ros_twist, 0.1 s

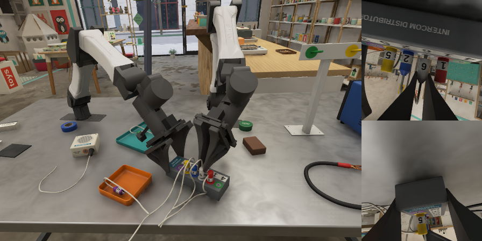R 359 182 828, 28 59 -76, -90 44 1, 60. L 409 269 867, 70 -47 -53, 55 84 -3, 13. Camera 787 292 1188, -87 -17 -46, -17 98 -4

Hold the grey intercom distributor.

right_twist: {linear: {x: 0.000, y: 0.000, z: 0.000}, angular: {x: 0.00, y: 0.00, z: 0.00}}
right_gripper: {position: 0.050}
left_twist: {linear: {x: -0.004, y: 0.001, z: -0.023}, angular: {x: 0.04, y: -0.01, z: 0.03}}
left_gripper: {position: 0.003}
